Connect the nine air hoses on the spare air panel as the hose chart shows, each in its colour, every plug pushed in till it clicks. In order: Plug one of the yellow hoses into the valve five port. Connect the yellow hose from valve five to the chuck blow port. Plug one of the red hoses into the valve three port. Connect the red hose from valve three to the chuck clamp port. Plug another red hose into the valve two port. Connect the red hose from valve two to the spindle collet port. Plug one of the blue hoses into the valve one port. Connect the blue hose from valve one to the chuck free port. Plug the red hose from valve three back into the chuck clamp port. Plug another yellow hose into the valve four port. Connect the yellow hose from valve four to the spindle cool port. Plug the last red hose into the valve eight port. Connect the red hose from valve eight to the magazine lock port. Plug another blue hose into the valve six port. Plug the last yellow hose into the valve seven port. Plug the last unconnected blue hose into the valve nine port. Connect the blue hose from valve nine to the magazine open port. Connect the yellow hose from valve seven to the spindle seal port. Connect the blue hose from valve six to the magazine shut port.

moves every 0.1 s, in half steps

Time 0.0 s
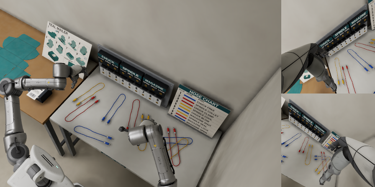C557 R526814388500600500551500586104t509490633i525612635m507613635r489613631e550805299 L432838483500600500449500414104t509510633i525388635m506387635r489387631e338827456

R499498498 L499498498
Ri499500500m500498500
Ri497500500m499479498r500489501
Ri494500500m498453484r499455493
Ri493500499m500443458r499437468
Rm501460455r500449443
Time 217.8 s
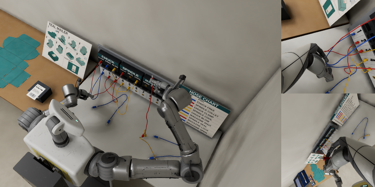C557 R532760432424518563544585529001t518537622i522560623m507548568r489547560e578794337 L444900493584555503548430448012t516469622i518429623m507453580r489456571e352901437

Rt498514495
Rt498514495
Rt498514494
Rt498514494
Rt498514494
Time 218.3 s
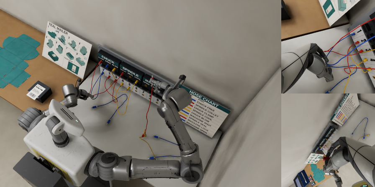C557 R532760432424518563544585529001t518537622i522560623m507548568r489547560e578794337 L444900493584555503548430448012t516469622i518429623m507453580r489456571e352901437

Rt498514494
Rt498514494
Rt498514494
Rt498514494
Rt498514494
Rt498514494
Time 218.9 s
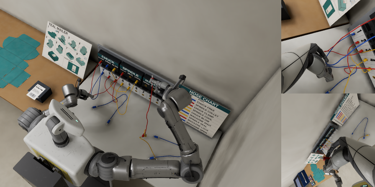C557 R532760432424518563544585529001t518537622i522560623m507548568r489547560e578794337 L444900493584555503548430448012t516469622i518429623m507453580r489456571e352901437

Rt498514494
Rt498514494
Rt498514494
Rt499514494
Rt499514494
Rt499514494
Rt499514494
Rt499514494
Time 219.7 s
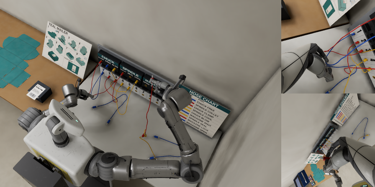C557 R532760432424518563544585529001t518537622i522560623m507548568r489547560e578794337 L444900493584555503548430448012t516469622i518429623m507453580r489456571e352901437

Rt499514494
Rt499514494
Rt499514494
Rt499514494
Rt499514494
Rt499514494
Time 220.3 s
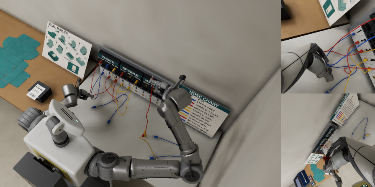C557 R532760432424518563544585529001t518537622i522560623m507548568r489547560e578794337 L444900493584555503548430448012t516469622i518429623m507453580r489456571e352901437

Rt499514494
Rt499514494
Rt499514494
Rt499514494
Rt499514494
Rt499514494
Rt499514494
Rt499514494
Rt499514494
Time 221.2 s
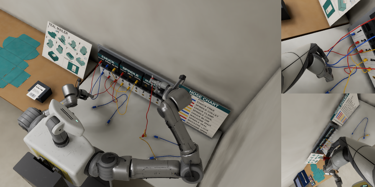C557 R532760432424518563544585529001t518537622i522560623m507548568r489547560e578794337 L444900493584555503548430448012t516469622i518429623m507453580r489456571e352901437

Rt499514494
Rt500514494
Rt500514494
Rt500514494
Rt500514494
Rt500514494
Rt500514494
Rt500514494
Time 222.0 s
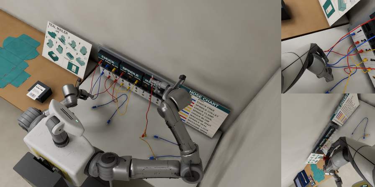C557 R532760432424518563544585529001t518537622i522560623m507548568r489547560e578794337 L444900493584555503548430448012t516469622i518429623m507453580r489456571e352901437

Rt500514494
Rt500514494
Rt500514494
Rt500514494
Rt500514494
Rt500514494
Rt500514494
Rt500514494
Rt500514494
Rt500514494
Rt500514494
Rt500514494
Rt500514494
Rt500514494
Rt501514494
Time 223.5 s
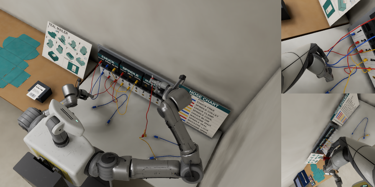C557 R532760432424518563544585529001t518537622i522560623m507548568r489547560e578794337 L444900493584555503548430448012t516469622i518429623m507453580r489456571e352901437

Rt501514494
Rt501514494
Rt501514494
Rt501514494
R498496499t501514494
R505482505t501514494
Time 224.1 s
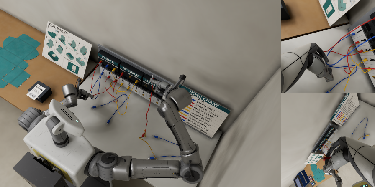C557 R532759432424518563544585529001t518537622i522560623m507548568r489547560e578794337 L444900493584555503548430448012t516469622i518429623m507453580r489456571e352901437

R513464512t501514494
R522452518t501514494
R525446521t501512495i499490495
R525442521500500500500t501514494i499489494
R524442519t501514494i500488494
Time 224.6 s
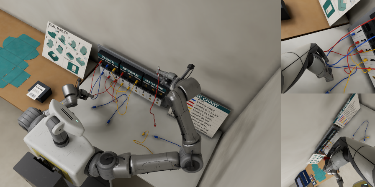C557 R539746438424518562544585529001t518538622i519561623m507548568r489547560e577788347 L445900494584555503548430448012t516469622i518429623m507453580r489456571e352901437

R522450518500500500500t501514495
R517460513t501514495
R509476507t501514495
Rt500512496i502490495
Rt500508497i501494497
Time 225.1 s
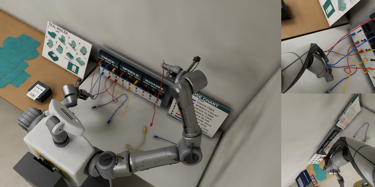C557 R543740440424518562544585529001t518537622i519561623m507548568r489547560e575782354 L444900494584555503548430448012t516469622i518429623m507453580r489456571e352901437

R496498499t499506498i501495498
Rt499506498
Rt499506498
Rt499506497
Rt499506498i501494497
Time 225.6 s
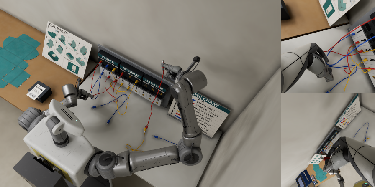C557 R543740440424518562544585529002t518537622i519561624m507548568r489547560e575782354 L444900494584555503548430448012t516469622i518429623m507453580r489456571e352901437

Rt499506498
Rt499506498
Rt499506498
Rt499506498
Rt498506498
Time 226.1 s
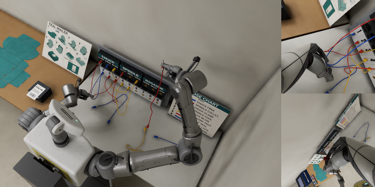C557 R543740440424518562544585529001t518537622i519561623m507548568r489547560e575783354 L444900493584555503548430448012t516469622i518429623m507453580r489456571e352901437

Rt498506498
Rt498506498
Rt498506498
Rt498506498
Rt498506498i501494498
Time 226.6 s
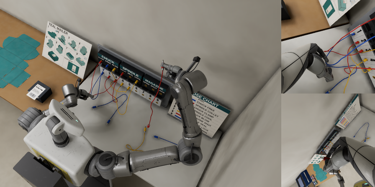C557 R543740440424518562544585529001t518537622i519561623m507548568r489547560e575783354 L444900493584555503548430448012t516469622i518429623m507453580r489456571e352901437

Rt498506498
Rt498507498
Rt498507497i501494497
Rt497507497
Rt497507497
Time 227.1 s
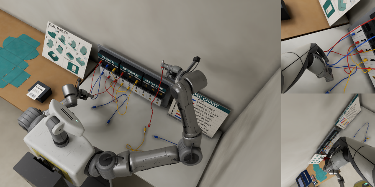C557 R543740440424518562544585529001t518537622i519560624m507548568r489547560e575783354 L444900493584555503548430448012t516469622i518429623m507453580r489456571e352901437

Rt497507497
Rt497507497
Rt497507498
Rt497507498
Rt497507498
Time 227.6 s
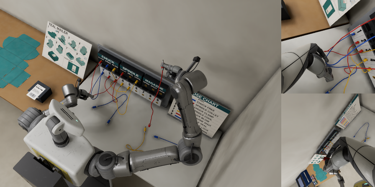C557 R543740440424518562544585529001t517537622i519560623m507548568r489547560e575783354 L444900493584555503548430448012t516469622i518429623m507453580r489456571e352901437

Rt497507497
Rt497507497
Rt497507497
Rt497507498
Rt497507498
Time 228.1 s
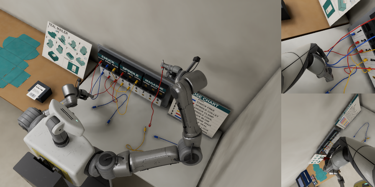C557 R543740440424518562544585529001t517537622i519560623m507548568r489547560e575783354 L444900493584555503548430448012t516469622i518429623m507453580r489456571e352901437

Rt497507497
Rt497507497
Rt497507497
Rt497507498
Rt497507498
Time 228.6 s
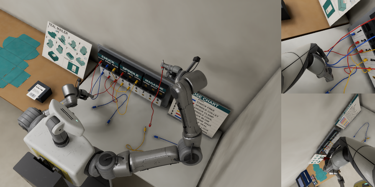C557 R543740440424518562544585529001t517537622i519560623m507548568r489547560e575783354 L444900493584555503548430448012t516469622i518429623m507453580r489456571e352901437

Rt497507497
Rt497507497
Rt497507497
Rt497507498
Rt497507498
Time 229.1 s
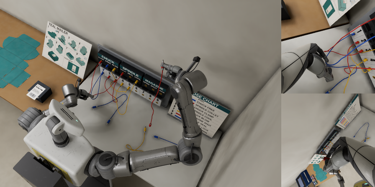C557 R543740440424518562544585529001t517537622i519560623m507548568r489547560e575783354 L444900493584555503548430448012t516469622i518429623m507453580r489456571e352901437

Rt497507498
Rt497507497
Rt497507497
Rt497507497
Rt497507498
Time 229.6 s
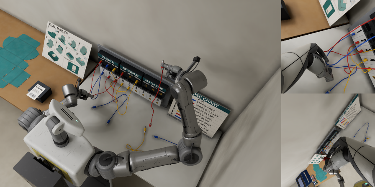C557 R543740440424518562544585529001t517537622i519560623m507548568r489547560e575783354 L444900493584555503548430448012t516469622i518429623m507453580r489456571e352901437

Rt497507498
Rt497507498
Rt497507497
Rt497507497
Rt497507497
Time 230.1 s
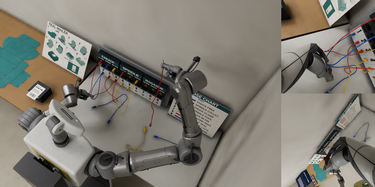C557 R543740440424518562544585529001t518537622i519560624m507548568r489547560e575783354 L444900493584555503548430448012t516469622i518429623m507453580r489456571e352901437

Rt497507498
Rt497507498
Rt497507498
Rt497507497
Rt497507497
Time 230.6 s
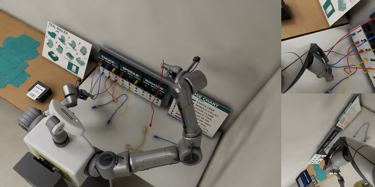C557 R543740440424518562544585529001t517537622i519560624m507548568r489547560e575783354 L444900493584555503548430448012t516469622i518429623m507453580r489456571e352901437

Rt497507497
Rt497506498
Rt497506498
Rt497507498
Rt497507497
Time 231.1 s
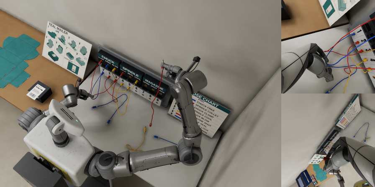C557 R543740440424518562544585529001t517537622i519560624m507548568r489547560e575783354 L444900493584555503548430448012t516469622i518429623m507453580r489456571e352901437

Rt497507497
Rt497507497
Rt497506498
Rt497506498
Rt497507498
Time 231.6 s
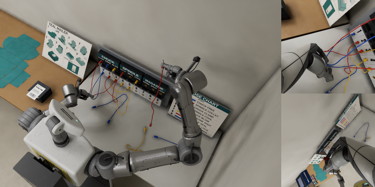C557 R543740440424518562544585529001t517537622i519560623m507548568r489547560e575783354 L444900493584555503548430448012t516469622i518429623m507453580r489456571e352901437

Rt497507497
Rt497507497
Rt497507497
Rt497506498
Rt497506498
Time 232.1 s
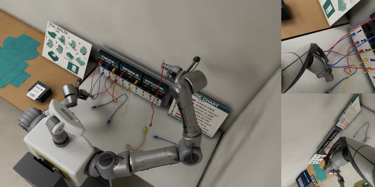C557 R543740440424518562544585529001t517537622i519560623m507548568r489547560e575783354 L444900493584555503548430448012t516469622i518429623m507453580r489456571e352901437

Rt497507498
Rt497507498
Rt497507497
Rt497506497
Rt497506497
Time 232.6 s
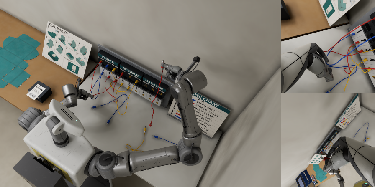C557 R543740440424518562544585529001t517537622i519560623m507548568r489547560e575783354 L444900493584555503548430448012t516469622i518429623m507453580r489456571e352901437

Rt497507498
Rt497507498
Rt497507498
Rt497507497
Rt497507497
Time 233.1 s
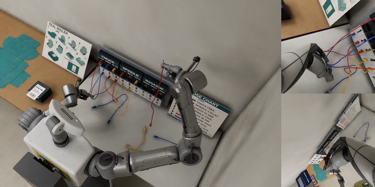C557 R543740440424518562544585529001t517537622i519560623m507548568r489547560e575783354 L444900493584555503548430448012t516469622i518429623m507453580r489456571e352901437

Rt497507497
Rt497507498
Rt497507498
Rt497507498
Rt497507497
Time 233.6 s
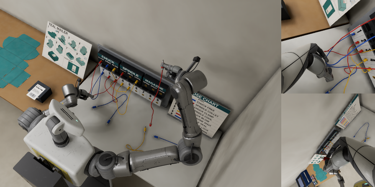C557 R543740440424518562544585529001t517537622i519560623m507548568r489547560e575783354 L444900493584555503548430448012t516469622i518429623m507453580r489456571e352901437

Rt497507497
Rt497507497
Rt497506498
Rt497506498
Rt497507498
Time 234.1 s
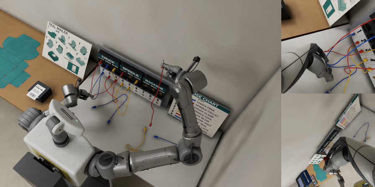C557 R543740440424518562544585529001t517537622i519560623m507548568r489547560e575783354 L444900493584555503548430448012t516469622i518429623m507453580r489456571e352901437

Rt497507498
Rt497507497
Rt497507497
Rt497506497
Rt497506498
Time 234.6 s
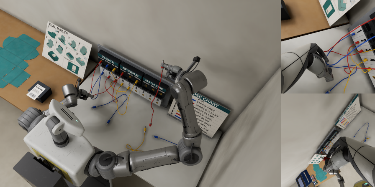C557 R543740440424518562544585529001t517537622i519560623m507548568r489547560e575783354 L444900493584555503548430448012t516469622i518429623m507453580r489456571e352901437

Rt497507498
Rt497507498
Rt497507498
Rt497507497
Rt497507497
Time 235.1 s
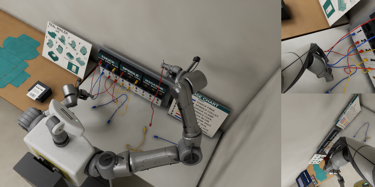C557 R543740440424518562544585529001t517537622i519560623m507548568r489547560e575783354 L444900493584555503548430448012t516469622i518429623m507453580r489456571e352901437

Rt497507497
Rt497506498
Rt497506498
Rt497507498
Rt497507498
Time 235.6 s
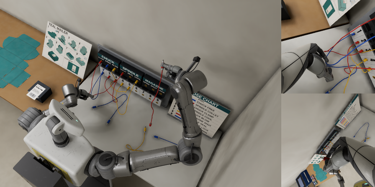C557 R543740440424518562544585529001t517537622i519560623m507548568r489547560e575783354 L444900493584555503548430448012t516469622i518429623m507453580r489456571e352901437

Rt497507498
Rt497507497
Rt497506497
Rt497506497
Rt497507498
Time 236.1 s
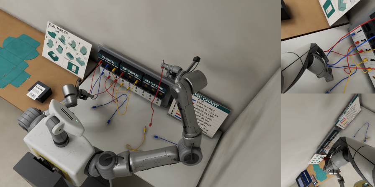C557 R543740440424518562544585529001t517537622i519560623m507548568r489547560e575783354 L444900493584555503548430448012t516469622i518429623m507453580r489456571e352901437

Rt497507498
Rt497507498
Rt497507498
Rt497507497
Rt497506497
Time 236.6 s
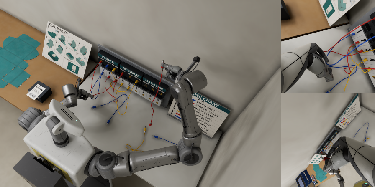C557 R543740440424518562544585529001t517537622i519561624m507548568r489547560e575783354 L444900493584555503548430448012t516469622i518429623m507453580r489456571e352901437

Rt497506497
Rt497507498
Rt497507498
Rt497507498
Rt497507498
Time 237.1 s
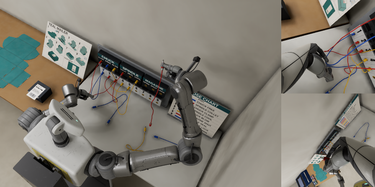C557 R543740440424518562544585529001t517537622i519560623m507548568r489547560e575783354 L444900493584555503548430448012t516469622i518429623m507453580r489456571e352901437

Rt497507498
Rt497507497
Rt497506497
Rt497506497
Rt497507498
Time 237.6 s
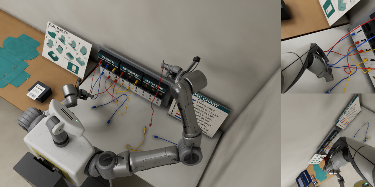C557 R543740440424518562544585529001t517537622i519560623m507548568r489547560e575783354 L444900493584555503548430448012t516469622i518429623m507453580r489456571e352901437

Rt497507498
Rt497507498
Rt497507498
Rt497507498
Rt497506497
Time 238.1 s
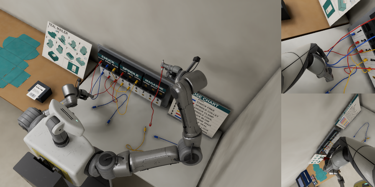C557 R543740440424518562544585529001t517537623i519561624m507548568r489547560e575783354 L444900493584555503548430448012t516469622i518429623m507453580r489456571e352901437

Rt497506497
Rt497506497
Rt497507498
Rt497507498
Rt497507498
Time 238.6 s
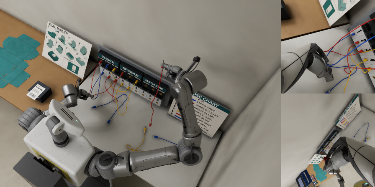C557 R543740440424518562544585529001t517537622i519560624m507548568r489547560e575783354 L444900493584555503548430448012t516469622i518429623m507453580r489456571e352901437

Rt497507498
Rt497507498
Rt497507497
Rt497506497
Rt497506497
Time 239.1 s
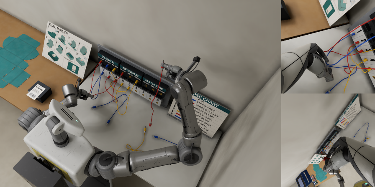C557 R543740440424518562544585529001t517537622i519560623m507548568r489547560e575783354 L444900493584555503548430448012t516469622i518429623m507453580r489456571e352901437

Rt497507498
Rt497507498
Rt497507498
Rt497507498
Rt497507498
